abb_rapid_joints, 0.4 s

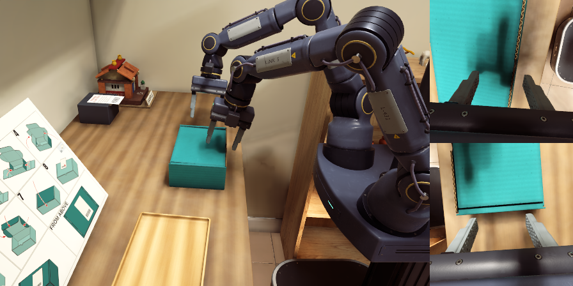R joints -28 38 -51 86 36 66 -118, 533 -209 933, 11 38 -92, 99 -8 9, 72. L joints -27 42 13 89 -37 55 -37, 487 -49 927, 23 -7 -97, -97 7 -23, 66. Torso joints 450. Base. Camera 567 791 1393, -6 -87 -49, -100 4 5
T_ROB_R: MoveAbsJ [-27.6,37.9,-50.9,86.1,36.3,66.1,-117.6], vmax, fine, tool0;
T_ROB_R: g_MoveTo 72.1;
T_ROB_L: MoveAbsJ [-27.0,41.6,13.2,88.9,-36.9,54.9,-36.9], vmax, fine, tool0;
T_ROB_L: g_MoveTo 66.4;
Set_torso [449.6];
Set_base [0.0,0.0,0.0];

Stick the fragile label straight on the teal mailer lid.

T_ROB_R: MoveAbsJ [-35.6,20.0,-55.4,102.4,35.3,47.5,-130.0], vmax, fine, tool0;
T_ROB_R: g_MoveTo 25.7;
T_ROB_L: MoveAbsJ [-12.6,48.1,24.2,71.6,-21.6,60.0,-56.2], vmax, fine, tool0;
T_ROB_L: g_MoveTo 0.7;
Set_base [-0.1,0.1,0.0];
